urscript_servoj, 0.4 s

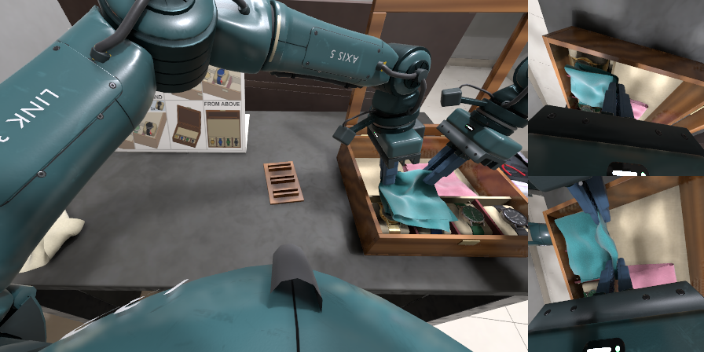R joints 67 62 -59 96 -77 99 -59, 434 -293 97, -15 34 -93, 99 8 -13, 8. L joints 109 -17 -115 61 -46 60 160, 423 -208 98, -10 -29 -95, 99 6 -13, 3. Torso joints 259. Base. Head 6 49. Camera 107 8 434, 66 7 -75, 10 -100 0
servoj([1.1754, 1.0846, -1.0259, 1.6803, -1.3513, 1.7227, -1.0247]) # right
rq_move(237) # right
servoj([1.8944, -0.2973, -2.0014, 1.0720, -0.7973, 1.0534, 2.7844]) # left
rq_move(248) # left
set_torso([0.259])
set_base([0.000, 0.000, 0.0000])
set_head([0.0997, 0.8513])

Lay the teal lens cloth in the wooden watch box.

servoj([1.1686, 1.0720, -1.0290, 1.6623, -1.3716, 1.7022, -1.0433]) # right
rq_move(243) # right
servoj([1.8823, -0.3026, -2.0127, 1.0515, -0.8075, 1.0482, 2.7750]) # left
rq_move(244) # left
set_base([0.000, 0.000, 0.0001])
set_head([0.1010, 0.8511])
